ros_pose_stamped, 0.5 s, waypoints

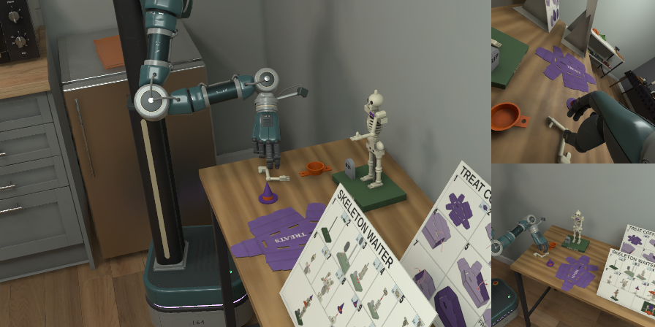R 322 -413 884, -1 -3 -100, -4 -100 3, 25, tips 15 27 124, 24 67 126, 6 67 125, -10 41 66, -22 39 60. Base. Camera 355 -2112 1903, -6 86 -51, 100 2 -8
pose: {position: {x: 0.3223, y: -0.4127, z: 0.8836}, orientation: {x: 1.000, y: -0.019, z: -0.006, w: 0.016}}
gripper: {position: 0.0246}
thumb: {thumb_x: 0.0154, thumb_y: 0.0274, thumb_z: 0.1240}
index: {index_x: 0.0238, index_y: 0.0669, index_z: 0.1256}
middle: {middle_x: 0.0060, middle_y: 0.0671, middle_z: 0.1251}
ring: {ring_x: -0.0097, ring_y: 0.0406, ring_z: 0.0659}
little: {little_x: -0.0216, little_y: 0.0393, little_z: 0.0598}
base: {forward: 0.0000, left: 0.0000, turn_left: 0.000}

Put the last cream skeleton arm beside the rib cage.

pose: {position: {x: 0.3262, y: -0.4184, z: 0.8661}, orientation: {x: 0.997, y: -0.080, z: 0.000, w: 0.003}}
gripper: {position: 0.0243}
thumb: {thumb_x: 0.0151, thumb_y: 0.0263, thumb_z: 0.1246}
middle: {middle_x: 0.0059, middle_y: 0.0667, middle_z: 0.1254}
ring: {ring_x: -0.0099, ring_y: 0.0406, ring_z: 0.0653}
little: {little_x: -0.0215, little_y: 0.0388, little_z: 0.0595}
base: {forward: -0.0006, left: -0.0004, turn_left: 0.000}
